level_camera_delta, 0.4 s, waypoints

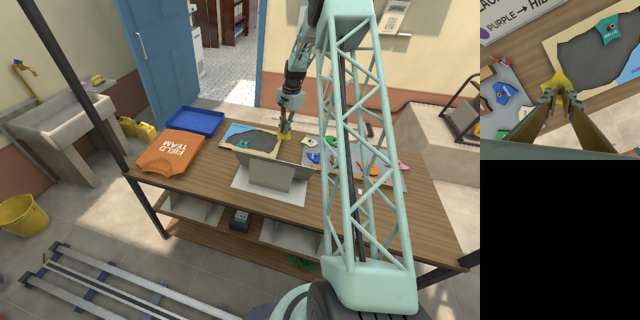R 253 716 949, 1 100 0, -61 1 79, 14. Base. Camera 826, 0 71 70, 100 0 0

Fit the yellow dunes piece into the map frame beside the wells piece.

R345505511500527501486 B500500500
